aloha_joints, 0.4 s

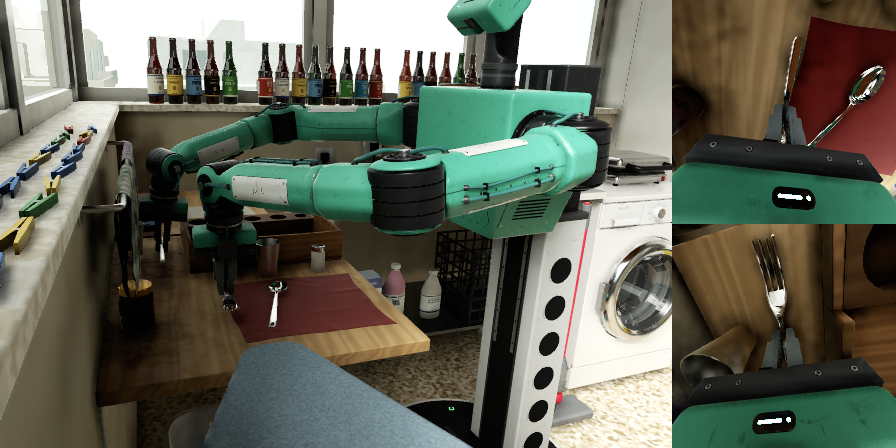R joints 87 43 -100 70 -94 74 -59, 732 -377 16, 10 -5 -99, -99 6 -10, 7. L joints 86 15 -94 78 89 -81 -31, 649 1 48, 0 -6 -100, -100 6 0, 7. Torso joints 591. Camera 827 925 450, -38 -88 -28, -92 39 3
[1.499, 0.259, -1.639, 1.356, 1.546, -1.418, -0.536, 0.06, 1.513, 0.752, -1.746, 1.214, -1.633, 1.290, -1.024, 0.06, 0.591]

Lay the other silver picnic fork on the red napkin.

[1.464, 0.324, -1.657, 1.515, 1.498, -1.393, -0.440, 0.06, 1.513, 0.752, -1.746, 1.213, -1.633, 1.290, -1.025, 0.05, 0.591]
